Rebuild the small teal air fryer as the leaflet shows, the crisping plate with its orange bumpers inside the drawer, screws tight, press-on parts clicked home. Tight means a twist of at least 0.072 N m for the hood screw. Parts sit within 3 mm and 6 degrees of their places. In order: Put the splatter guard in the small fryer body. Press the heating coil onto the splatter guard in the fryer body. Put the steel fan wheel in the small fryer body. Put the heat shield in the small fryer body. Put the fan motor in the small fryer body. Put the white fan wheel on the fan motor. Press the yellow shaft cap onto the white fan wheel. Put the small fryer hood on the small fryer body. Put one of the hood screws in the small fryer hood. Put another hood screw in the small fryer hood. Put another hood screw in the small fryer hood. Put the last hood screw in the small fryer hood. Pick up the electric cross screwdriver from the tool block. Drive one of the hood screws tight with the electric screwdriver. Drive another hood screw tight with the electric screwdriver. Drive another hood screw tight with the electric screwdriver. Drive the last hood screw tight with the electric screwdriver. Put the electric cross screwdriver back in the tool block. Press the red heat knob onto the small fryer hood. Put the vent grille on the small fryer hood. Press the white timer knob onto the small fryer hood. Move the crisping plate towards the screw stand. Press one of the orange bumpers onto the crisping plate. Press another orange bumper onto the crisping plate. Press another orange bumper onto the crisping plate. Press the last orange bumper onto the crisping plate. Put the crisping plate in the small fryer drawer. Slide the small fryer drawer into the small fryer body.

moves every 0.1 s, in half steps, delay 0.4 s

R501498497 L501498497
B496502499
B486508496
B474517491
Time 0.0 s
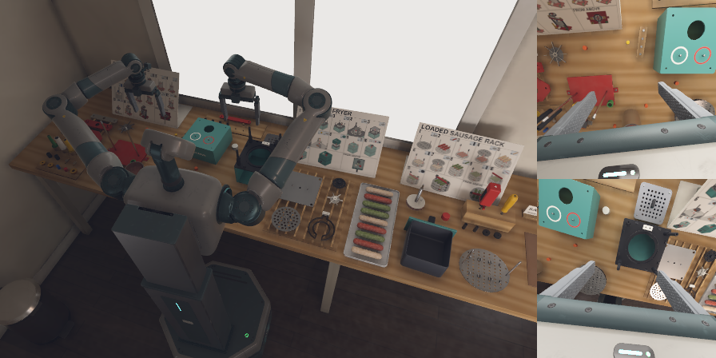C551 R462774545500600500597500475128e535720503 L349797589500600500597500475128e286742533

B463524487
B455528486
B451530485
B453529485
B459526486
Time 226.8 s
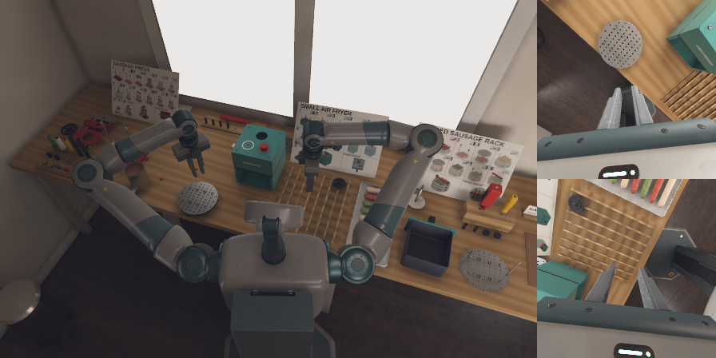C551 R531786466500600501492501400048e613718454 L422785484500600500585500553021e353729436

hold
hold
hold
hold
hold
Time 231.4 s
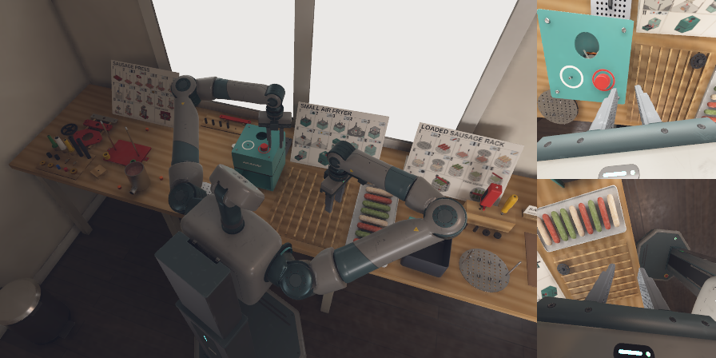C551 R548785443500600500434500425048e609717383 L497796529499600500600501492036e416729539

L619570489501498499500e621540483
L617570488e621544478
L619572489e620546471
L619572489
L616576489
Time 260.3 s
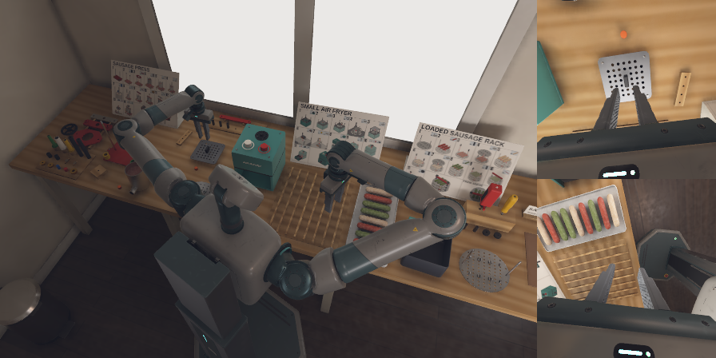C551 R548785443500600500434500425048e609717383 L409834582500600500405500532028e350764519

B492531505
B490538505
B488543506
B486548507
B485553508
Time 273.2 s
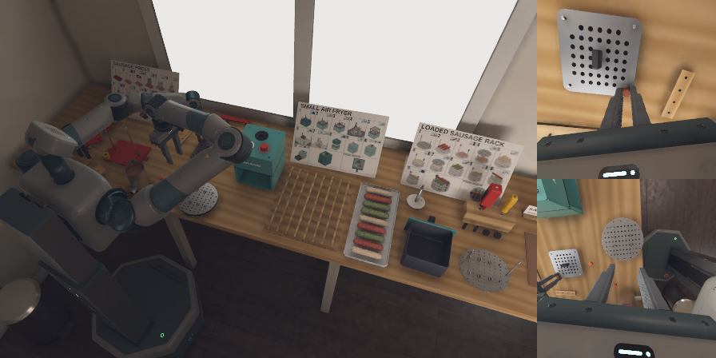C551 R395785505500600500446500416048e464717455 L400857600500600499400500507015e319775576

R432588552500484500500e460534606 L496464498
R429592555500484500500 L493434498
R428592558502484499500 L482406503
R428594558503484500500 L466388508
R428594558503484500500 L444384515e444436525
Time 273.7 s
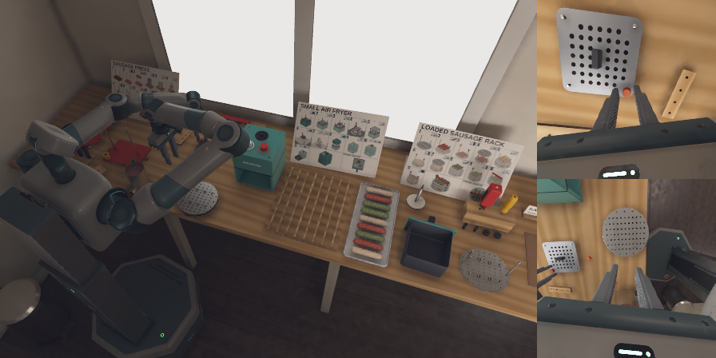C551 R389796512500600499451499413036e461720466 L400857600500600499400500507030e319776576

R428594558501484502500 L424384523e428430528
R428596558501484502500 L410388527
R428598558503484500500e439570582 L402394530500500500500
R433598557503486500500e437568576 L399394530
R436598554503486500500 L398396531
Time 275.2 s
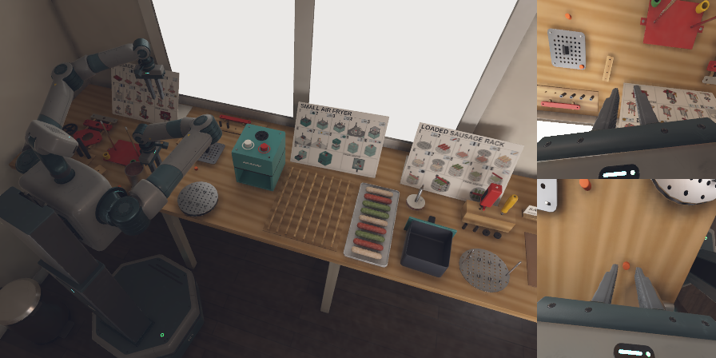C551 R355852540500600500475500403036e430756513 L352795616501600500400501507030e275742586

hold
hold
hold
hold
L502498496
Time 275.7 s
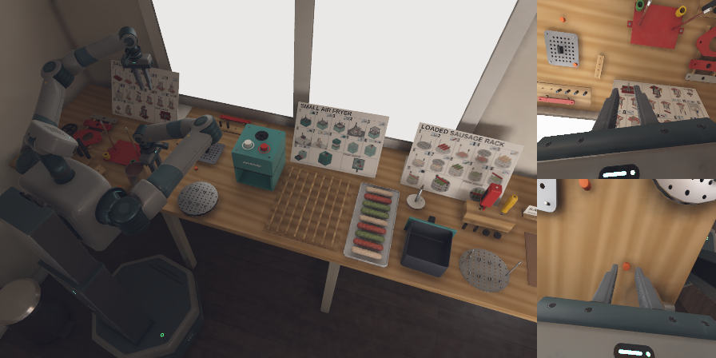C551 R355852540500600500475500403036e431756513 L343785619500600499400500507030e267737585

L504498495
L505498494
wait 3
R499518498500498500500
R499536498
R498548497
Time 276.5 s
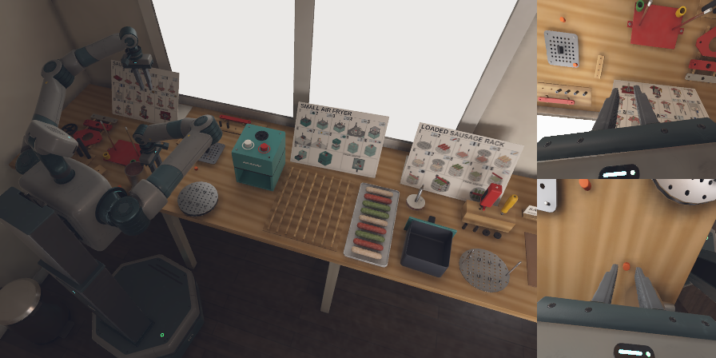C551 R355852540500600500475500403036e431756513 L343785619500600499400500507030e267737585

R500544497
R500530497
hold
hold
R500500497500500500464
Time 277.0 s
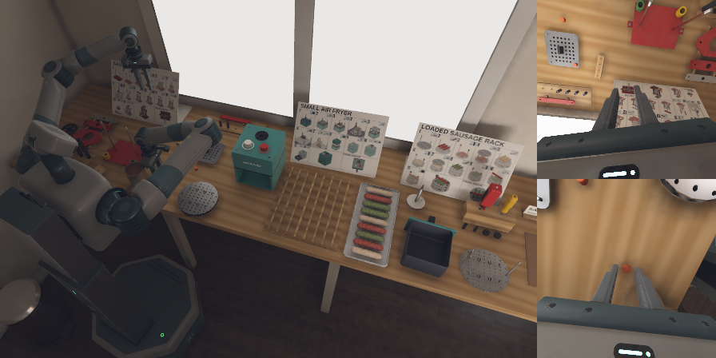C551 R355858540500600500476500403036e430760514 L343785619500600499400500507030e267737585

hold
R500498497
hold
hold
hold
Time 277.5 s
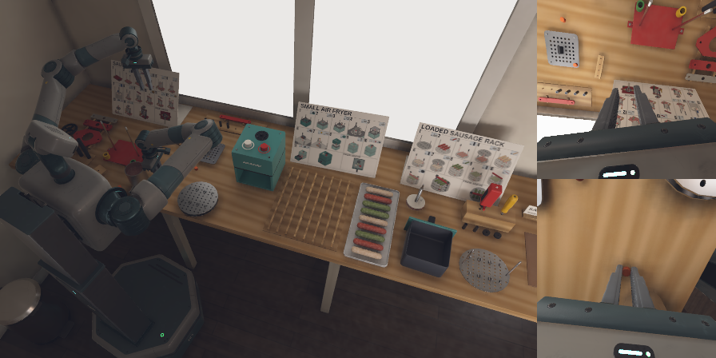C551 R355861540500600500476500403016e430763514 L343785619500600499400500507030e267737585

R500474497e503480498
R500448497e502460496
R502424499
R507418502
R526436521500502500500
R547460542500504500500
R572482564
R587492577500506500500
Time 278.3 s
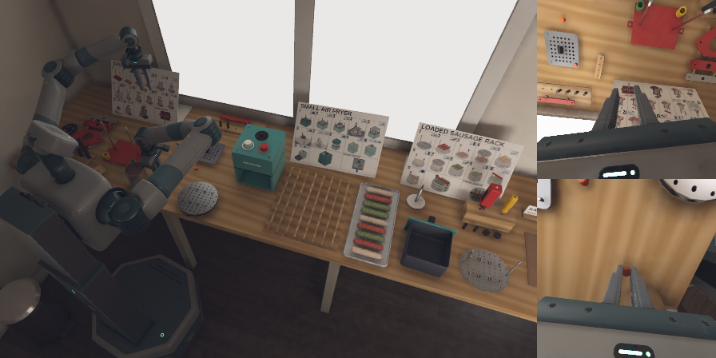C551 R355854540500600500476500403016e430757514 L343785619500600499400500507030e267737585

R595496584500506500500
R596498585500506500500e525508483
R596500585502506499500
R595502584502506499500
R586506575
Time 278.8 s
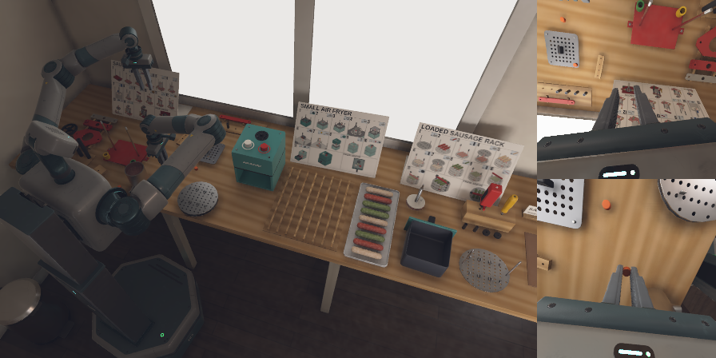C551 R363846548500600500474500403016e435753509 L343785619500600499400500507030e267737585

R572512561502504499500
R545524539
R522532519
R506528505
hold
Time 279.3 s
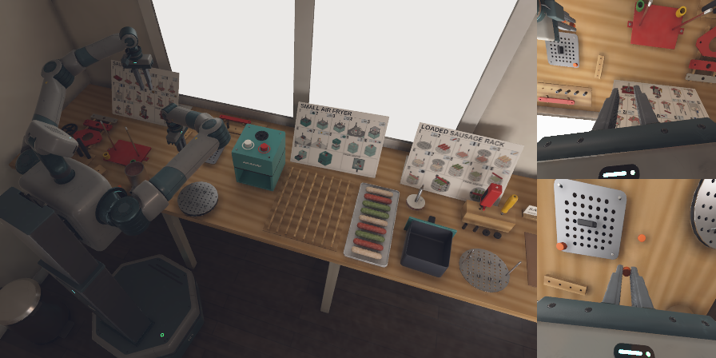C551 R384846567500600499469499405016e439755507 L343785619500600499400500507030e267737585

hold
hold
hold
R499500496
R500504497
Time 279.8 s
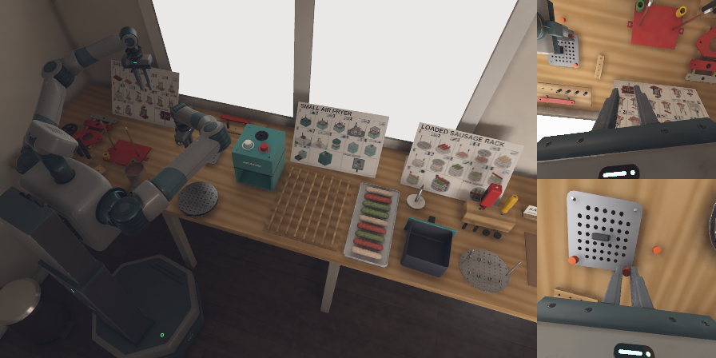C551 R390851573500600499468499405016e439760507 L343785619500600499400500507030e267737585

R500510497
R499512498
R499514498
R499512498
R500512497
R500512497
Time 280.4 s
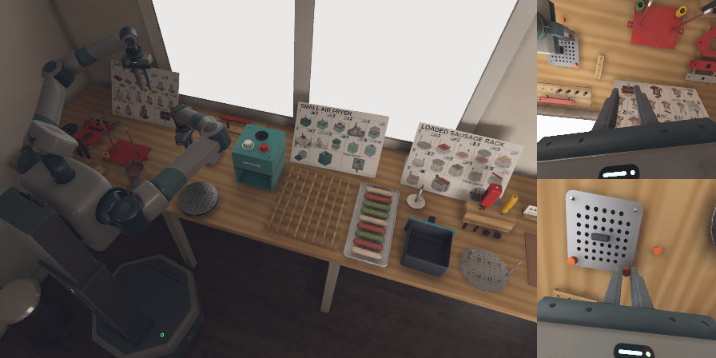C551 R390853573500600499468499405016e439760507 L343785619500600499400500507030e267737585

R500514497
R500514497
R500514497
R500512497
R500514497
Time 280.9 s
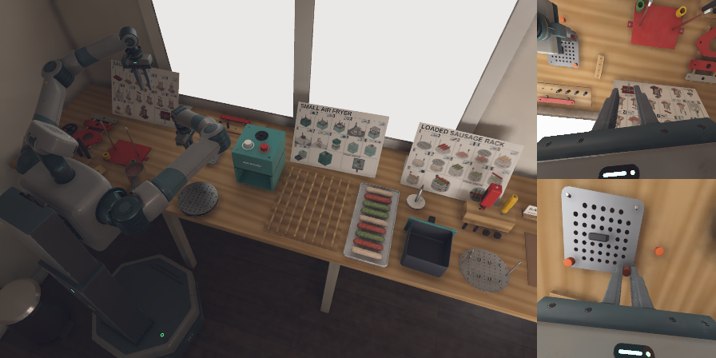C551 R390856573500600499468499405016e439762508 L343785619500600499400500507030e267737585

hold
L502498499
R500512497
hold
hold
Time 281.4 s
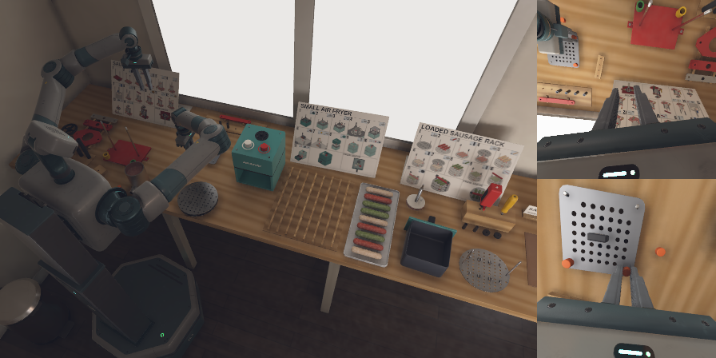C551 R390857573500600500468500405016e439764508 L343785618500600499400500507030e267737585

R500506497
R500502497500500500515
R500500497
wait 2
R499490496
R500470497
R498444497
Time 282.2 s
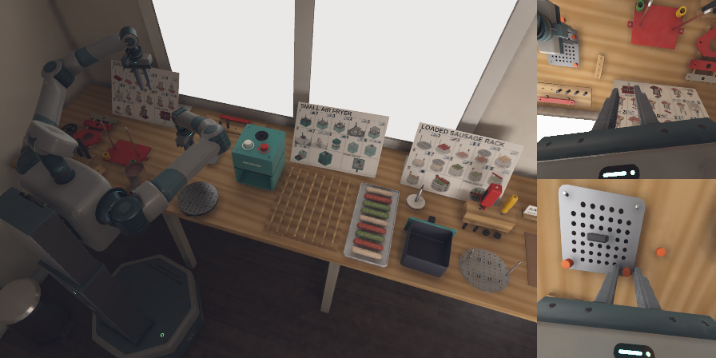C551 R390858573500600499468500405030e439764508 L343785619500600499400500507030e267737585

R490424493
R478418484500498500505
R448420469500494500500e490450503
R423426456500490500500e480448507
R401434443500488500500e470448513
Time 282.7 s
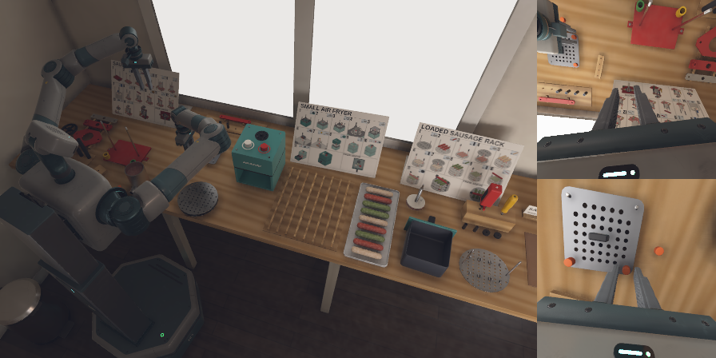C551 R390854573500600500468500405031e439761508 L343785619500600499400500507030e267737585

R391442437500488500500
R387448435498488501500
R386452434498488501500
R385458432498486501500
R383460433500486500500
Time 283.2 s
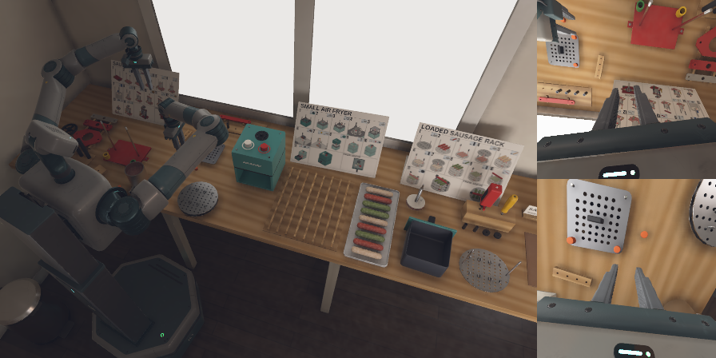C551 R379838567500600500473500404036e437750508 L343785619500600499400500507030e267737585

R382466432500486500500
R380468433498486501500
R381474430498486501500
R381480430498486501500e416480532
R381488430501486502500e408484531
